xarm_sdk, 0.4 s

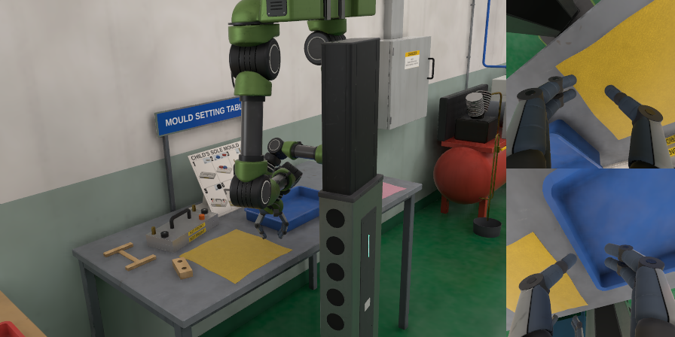R 337 -172 96, 0 0 -100, -47 -88 0, 41, tips 0 -29 145, 12 28 146, -12 28 147. L 185 20 70, 0 0 -100, 74 67 0, 41, tips 0 30 145, 12 -28 146, -12 -28 146. Base. Camera -713 1367 833, 56 -77 -30, -82 -57 -5
right.set_servo_cartesian([337.1, -172.4, 96.5, 179.9, 0.1, -28.1])
right.set_gripper_position(274)
right.move_thumb(0.0, -29.4, 145.5)
right.move_index(11.5, 28.5, 146.3)
right.move_middle(-11.5, 28.1, 146.6)
left.set_servo_cartesian([185.5, 19.8, 70.1, -179.7, -0.1, 132.2])
left.set_gripper_position(276)
left.move_thumb(0.0, 29.7, 145.2)
left.move_index(11.5, -28.4, 146.4)
left.move_middle(-11.5, -28.5, 146.1)
base.move(0.0, 0.0, 0.0)

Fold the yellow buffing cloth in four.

right.set_servo_cartesian([336.3, -173.8, 96.5, 180.0, 0.1, -28.1])
right.set_gripper_position(272)
right.move_thumb(0.0, -29.3, 145.5)
right.move_index(11.5, 28.0, 146.3)
right.move_middle(-11.5, 27.9, 146.5)
left.set_servo_cartesian([184.7, 18.5, 70.4, -179.7, 0.0, 132.2])
left.set_gripper_position(278)
left.move_thumb(0.0, 29.9, 145.3)
left.move_index(11.5, -29.3, 146.1)
left.move_middle(-11.5, -28.2, 146.1)
base.move(-10.4, -45.1, 9.6)
